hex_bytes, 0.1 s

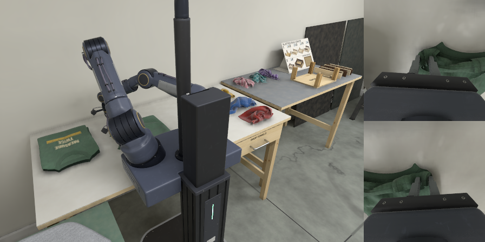R -436 736 1197, 4 100 3, -54 0 84, 22. L -320 736 1014, 7 100 4, -53 0 85, 23. Base. Camera 1589, -1 50 87, 100 3 0

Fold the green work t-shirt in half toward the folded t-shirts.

84C8048027FF8467FFC5784E8068057F483A801C3D800800800
